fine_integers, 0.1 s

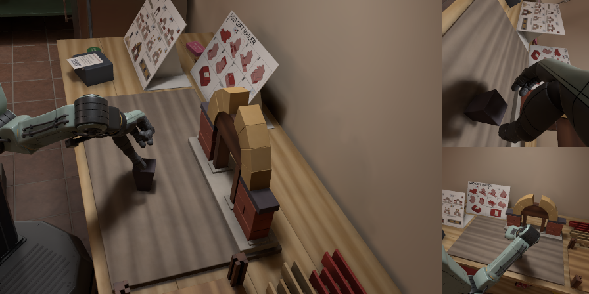R 464 169 142, 45 22 -87, -44 90 0, 73, tips 20 11 149, 31 102 150, 8 102 150, -13 48 80. Base. Camera 941 -586 926, -25 73 -64, 90 41 12
46400,16894,14177,-5951,25624,1621,7258,1993,1056,14867,3117,10231,14971,833,10217,14989,-1331,4823,7965,0,0,0

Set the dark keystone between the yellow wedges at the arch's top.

46402,16895,13168,-5948,25634,1622,7255,1997,1066,14869,3114,10250,14971,826,10156,14996,-1331,4823,7975,2,-1,-4
